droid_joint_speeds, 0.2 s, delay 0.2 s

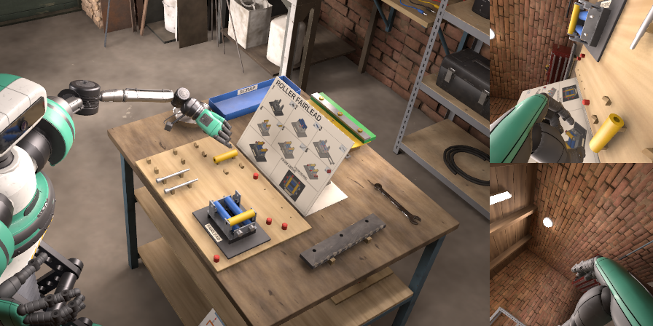R joints 24 36 62 140 80 -83 88, 317 -367 575, 64 76 12, 75 -65 11, 96, tips 15 -12 123, 21 106 124, 4 106 125, -13 107 122, -28 104 102. L joints -1 72 1 62 135 -44 -119, 490 637 94, 57 27 -78, -63 75 -21, 23, tips 15 -21 124, 15 -73 126, 7 -44 75, -10 -40 66, -22 -39 59. Torso joints 300. Base. Camera 645 -966 1417, -4 75 -66, 99 12 8

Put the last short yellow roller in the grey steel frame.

[0.00, 0.00, 0.00, 0.00, 0.00, 0.00, 0.00, 0.00, 0.000, 0.000, 0.000, 0.000, 0.000, 0.000, 0.000, 0.000, 0.000, 0.000, 0.000, 0.000, 0.000, 0.000, 0.000, 0.02, -0.03, 0.00, -0.03, -0.02, -0.01, -0.02, 0.76, 0.000, 0.000, 0.000, 0.000, 0.000, 0.000, 0.000, 0.000, 0.000, 0.000, 0.000, 0.000, 0.000, 0.000, 0.000, 0.000, 0.000, 0.000, 0.00]
